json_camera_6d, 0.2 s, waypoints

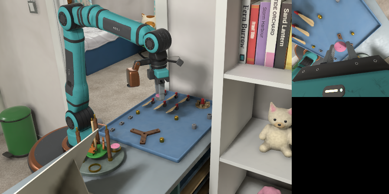R 58 -10 1284, 6 90 42, 27 39 -88, 37. Camera 1494, -6 -91 -42
{"arm": {"position": [0.058, -0.010, 1.284], "rotation": [0.960, -0.169, 0.223, 0.273, 0.394, -0.878], "gripper": 0.037}}

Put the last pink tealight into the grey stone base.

{"arm": {"position": [-0.001, -0.003, 1.224], "rotation": [0.965, -0.156, 0.210, 0.256, 0.388, -0.885], "gripper": 0.031}}
